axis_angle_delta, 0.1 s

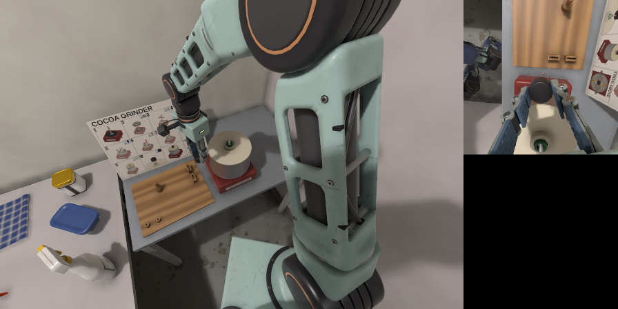R 359 332 234, 0 0 -100, 55 83 0, 38. Base. Camera -8 148 769, 58 10 -81, 17 -99 0

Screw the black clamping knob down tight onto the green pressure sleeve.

position: 3.3 -3.7 2.0; rotation: 0.00 0.00 1.00 9.0; gripper: 2.9
base: 0.0 0.0 0.0
